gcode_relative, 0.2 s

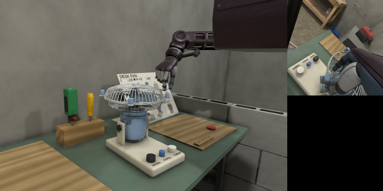R 418 -99 254, 0 0 -100, -33 94 0, 16, tips 13 19 104, 13 59 105, 6 37 62, -8 33 56, -19 33 49. Base. Camera -127 381 363, 81 -55 -20, -56 -83 4

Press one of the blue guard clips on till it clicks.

G91 G1 X0.1 Y0.0 Z7.1
M100 (little) 0.9 -0.1 1.0
